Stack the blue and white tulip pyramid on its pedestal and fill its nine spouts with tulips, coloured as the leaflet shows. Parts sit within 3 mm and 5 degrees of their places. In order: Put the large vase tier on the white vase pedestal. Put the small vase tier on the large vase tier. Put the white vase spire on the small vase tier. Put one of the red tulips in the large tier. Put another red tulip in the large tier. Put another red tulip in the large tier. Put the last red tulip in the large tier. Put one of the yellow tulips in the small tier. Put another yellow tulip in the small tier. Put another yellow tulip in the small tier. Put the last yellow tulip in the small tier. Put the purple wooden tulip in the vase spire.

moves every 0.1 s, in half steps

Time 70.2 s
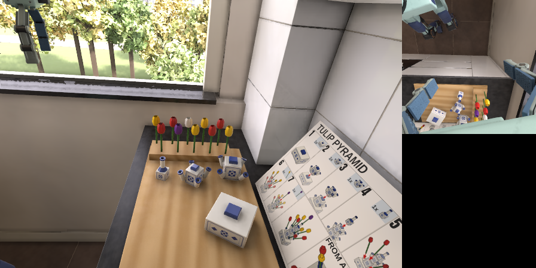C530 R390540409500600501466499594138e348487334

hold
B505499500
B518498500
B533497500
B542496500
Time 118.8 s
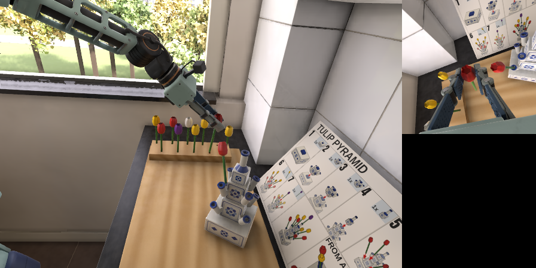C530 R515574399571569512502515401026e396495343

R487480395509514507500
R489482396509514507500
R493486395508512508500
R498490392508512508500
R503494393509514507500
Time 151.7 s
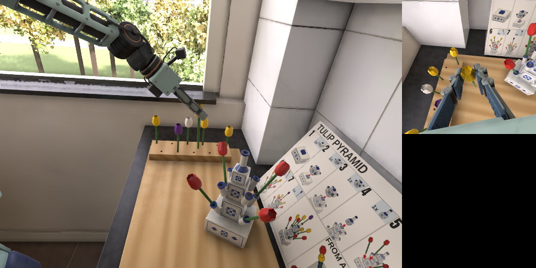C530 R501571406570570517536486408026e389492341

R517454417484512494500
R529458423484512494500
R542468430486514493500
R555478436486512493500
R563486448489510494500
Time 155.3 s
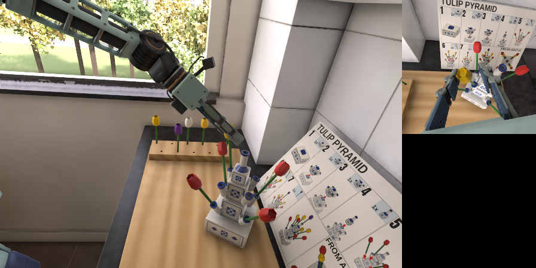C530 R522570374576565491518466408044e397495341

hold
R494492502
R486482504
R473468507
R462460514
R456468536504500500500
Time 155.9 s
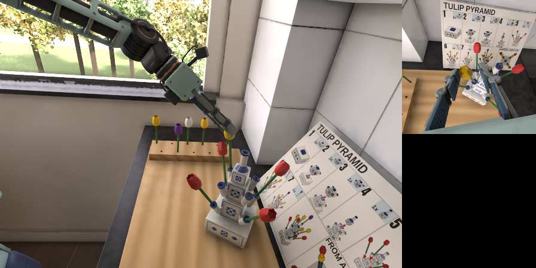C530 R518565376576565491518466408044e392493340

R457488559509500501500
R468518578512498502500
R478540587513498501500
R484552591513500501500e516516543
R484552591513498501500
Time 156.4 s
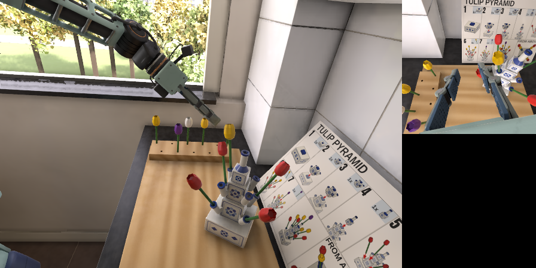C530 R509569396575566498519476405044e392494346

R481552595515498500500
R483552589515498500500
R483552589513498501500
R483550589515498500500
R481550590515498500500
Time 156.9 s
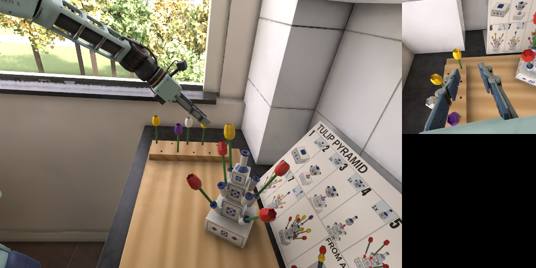C530 R504584421575566508520489403044e397501358

R482548588513498499500
R486542575511498500500
R489534561511498500500
R493522540509498501500
R495512524
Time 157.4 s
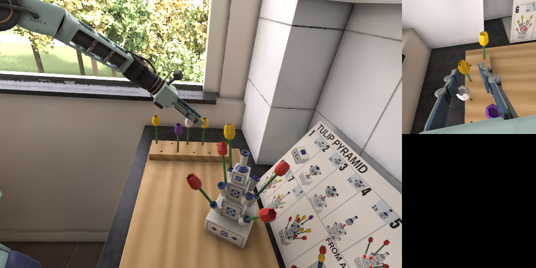C530 R500594440575565515521499402044e399508369

R498506510502498499500
hold
hold
R500498500
R501500502
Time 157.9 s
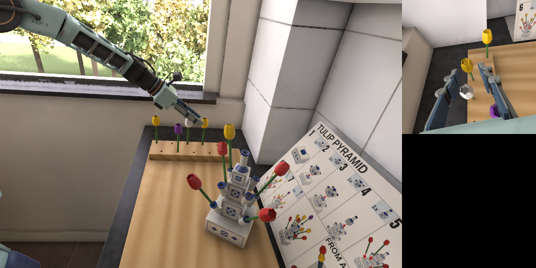C530 R500595441575564517522500402044e399508370

R505504502
R512508504
R522514506500502500500
R527520508
R527522508
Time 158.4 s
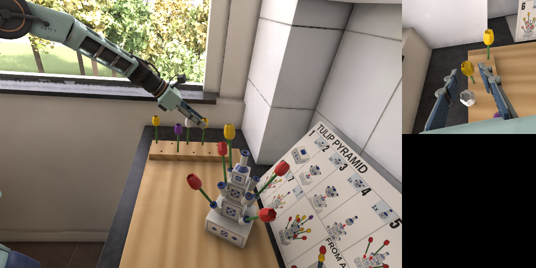C530 R504597443575564516521500402044e402512372

R523520508
R518514506
R510508502
R504504500
R502502499
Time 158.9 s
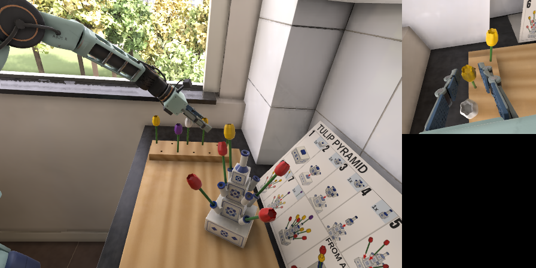C530 R508601444575564516521500402044e405515374

hold
R499500498500500500474
hold
hold
hold
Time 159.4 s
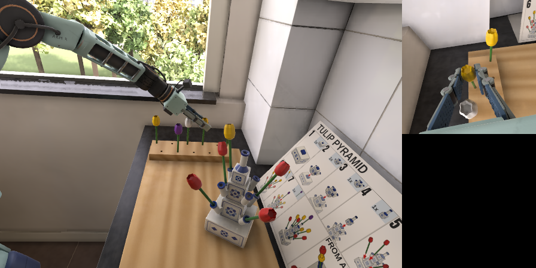C530 R508601444575564516521500402027e405515374

hold
hold
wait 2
R500490500
R500478500
R502458499
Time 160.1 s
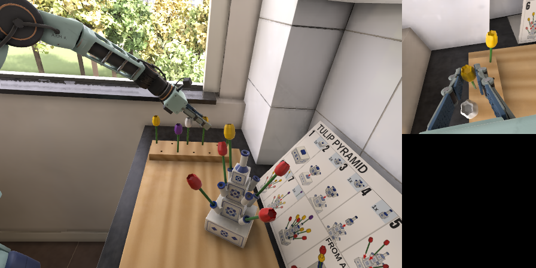C530 R508599444575564516521500402026e405515373

R500442496
R499434483505504502500
R501440465508508503500
R501450441512512504500
R502458421514516503500
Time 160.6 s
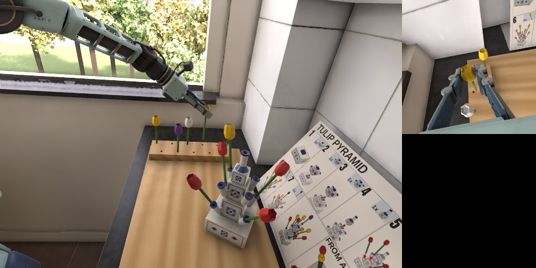C530 R508584436575565516516506401026e402506364

R500462407517520504500
R500464402518522506500
R500466402519520505500
R501466400519520505500
R500466402518522506500
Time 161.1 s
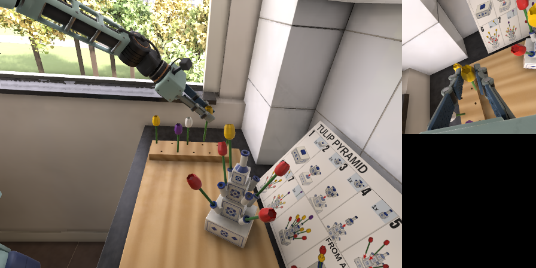C530 R508574410575565514497524403026e393496349

R502466402518522506500
R501466400518522506500
R501466400518520506500
R504470401517520504500
R506476400515518505500
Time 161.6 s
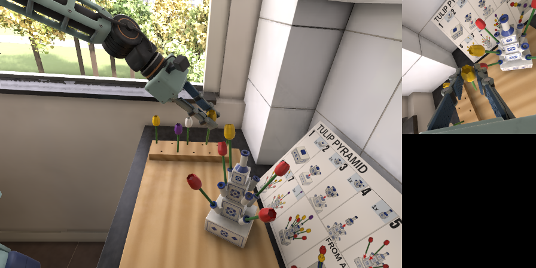C530 R509565385574566511479538410026e384490336

R509482401513516505500
R511484398512516504500
R513490397510516504500
R515494396509514505500
R516496398508512503500
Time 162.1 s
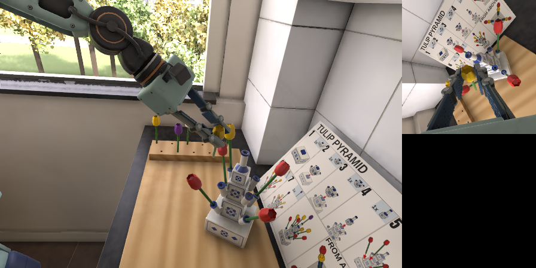C530 R512561355573568507464547420026e380488328

R517496395508512503500
R517496400506512504500
R519498405506510504500
R521498422
R524498438498498501500
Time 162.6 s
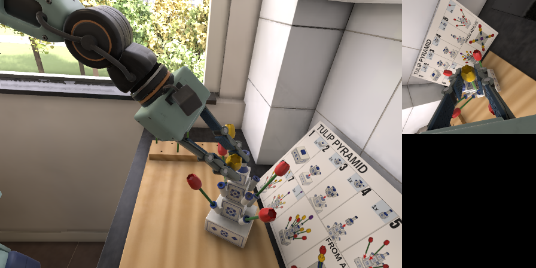C530 R517560329571570506456551426026e383489322

R529498460496492500500
R533500480491486499500
R538500502487478499500
R540500518483474496500
R541502526483470496500
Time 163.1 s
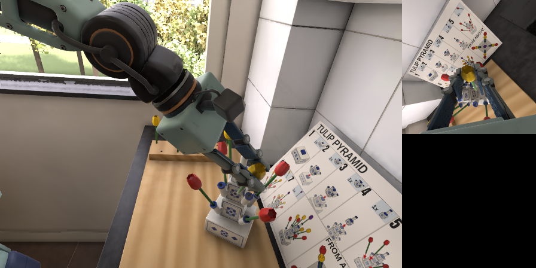C530 R525560325570570509466545417026e392492318

R540500529483470496500
R534500525485474495500
R528500521488480496500e528514480
R519498514492486497500e521512478
R511500506496490500500
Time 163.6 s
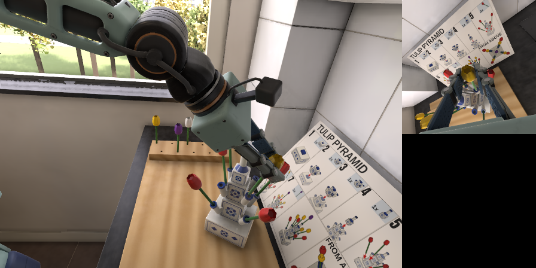C530 R535560331569570516488533406026e400496314

R504500505
hold
hold
hold
R501500502
R501502502
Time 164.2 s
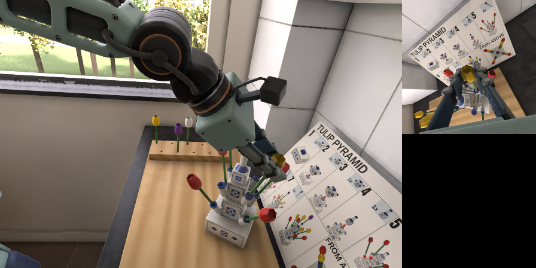C530 R536560332569570517491532406026e401496313

R502506504499500503500e505504491
R502510504499498503500e508506488
R502514506e508504492
R499520507e504504494
R498524510e504504494
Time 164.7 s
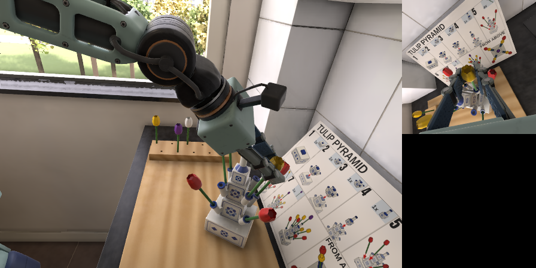C530 R536563333568571517491531405026e403497311

R496526510e505504496
R497524508e505502496
R497522508e505502496
R498516505e504502494
R499510503e504502494
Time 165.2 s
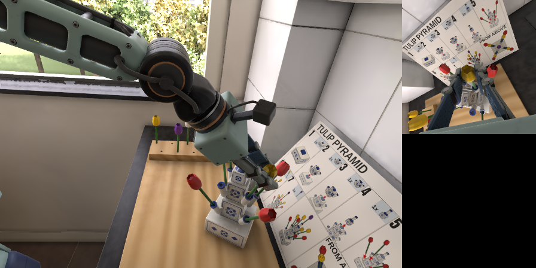C530 R535569335568571517492531405026e403498310

R499504503e503502497
Re502502499
hold
hold
R500500500498500501518
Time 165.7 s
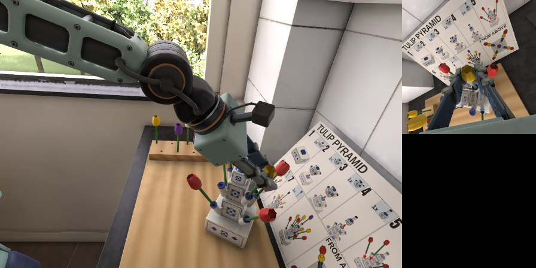C530 R535570336568571517491531405026e404498310

hold
hold
hold
hold
hold
R495492498
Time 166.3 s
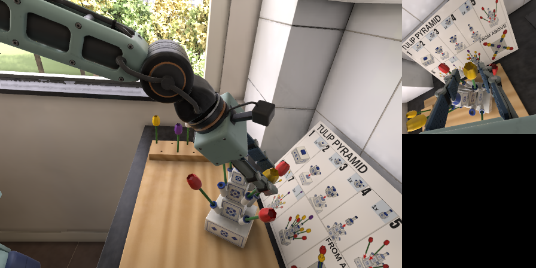C530 R535570336568572517491530405044e404498310

R487480495e485494489
R474464494502500499500e470486486
R462456497500498496500e454478493
R449466519500494489500e439474499
R438484543500492485500e432472503
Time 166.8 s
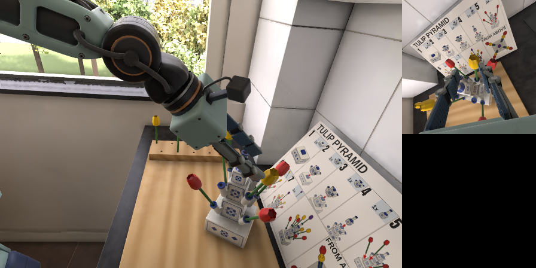C530 R525561337571568519496531405044e393494308

R433496563497488482500e431474507
R433502578494484481500e438480513
R435502588493480483500e449484519
R438502591492480486500e456486525
R452506587492480486500
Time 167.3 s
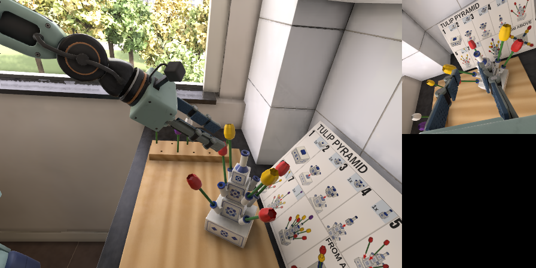C530 R507562359578557526515524404044e377488314

R466512584493482488500
R481514564494486492500
R494512542498492494500
R500514526498494496500
R502512525498494496500
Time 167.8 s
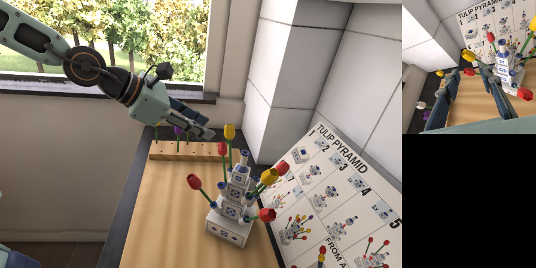C530 R504565373579552532526519405044e376487323

R500510526498496496500
R500510526498496496500
R502512530498494496500
R511524541498492494500e527506528
R518536558496490491500
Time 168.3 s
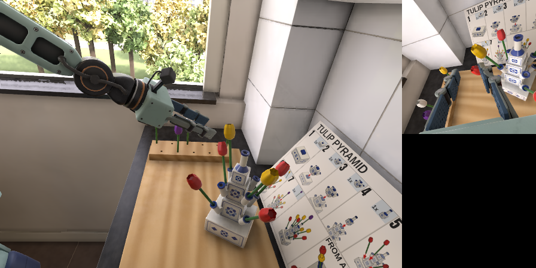C530 R505569381579549536532516407044e380488327

R524546579495486489500
R532554582495486487500e565528562
R536556580496486486500e563534573
R533558590496484486500e561542583
R534558588496484486500e554548588
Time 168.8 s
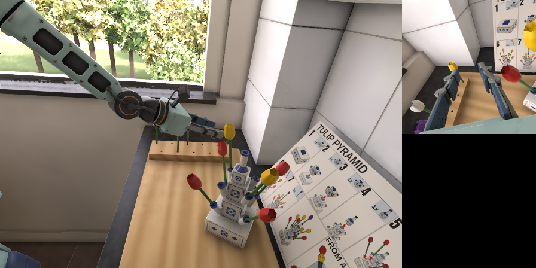C530 R513583402579542544545508411044e397496345

R534556586498486486500e547556593
R532554582499486487500e538560590
R527546571498488490500e528558582
R521536554499490492500e516550565
R513522536500494494500e510534544
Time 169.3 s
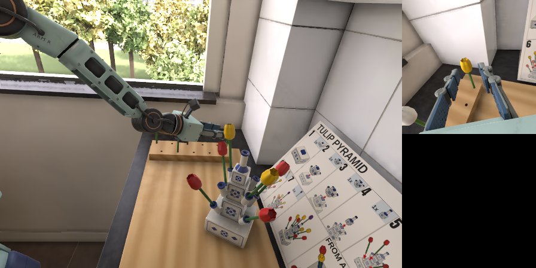C530 R521596422578535552556501417044e406511367

R508512518498496496500e504520524
R503504507
hold
hold
R505502502
